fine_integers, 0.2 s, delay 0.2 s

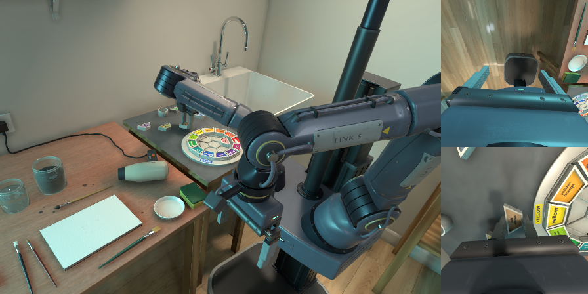R 56 -663 37, 0 -1 -100, -14 99 -1, 34. L 427 126 279, 0 0 -100, 0 -100 0, 110. Base. Camera 715 363 720, -55 -63 -55, -79 60 10
5604,-66322,3670,-2205,31305,-137,3448,42736,12594,27879,-31409,12,18,11000,0,0,0

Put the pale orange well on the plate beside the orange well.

3004,-59876,7017,4215,31115,-16,2866,42726,12625,27853,-31420,11,6,11000,1,2,0
